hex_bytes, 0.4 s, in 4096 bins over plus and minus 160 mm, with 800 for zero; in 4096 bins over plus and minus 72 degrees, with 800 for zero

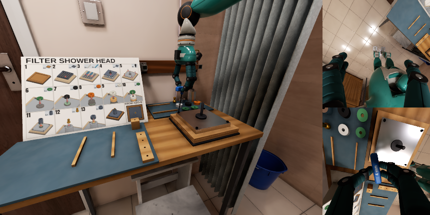R 85 98 460, -2 100 0, 57 1 -82, 10, tips 0 -14 145, 12 13 146, -12 15 146. L -298 -138 -91, 5 100 6, 59 -7 81, 126, tips 0 75 145, 12 -74 147, -12 -74 147. Base. Head -52 22. Camera 251, 0 37 93, 100 0 0

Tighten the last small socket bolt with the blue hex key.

7D6824803800806C9BFFF800800800800800800800800800800800800800800800000800800800800800800800800800800800800800800
